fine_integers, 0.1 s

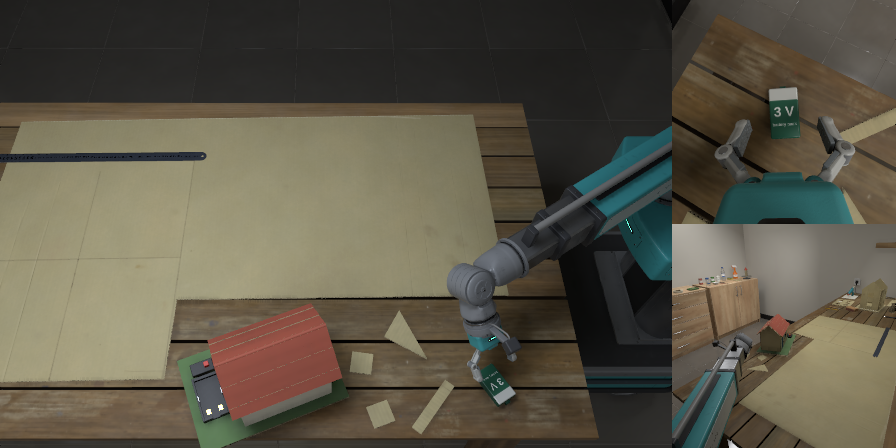R 497 442 62, -33 55 -77, 86 51 0, 70. Camera 813 880 1233, 0 -55 -83, -100 0 0
49655,44186,6235,-12422,-21666,-4498,7000

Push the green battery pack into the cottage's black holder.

49735,43944,8249,-11689,-20402,-5275,7000
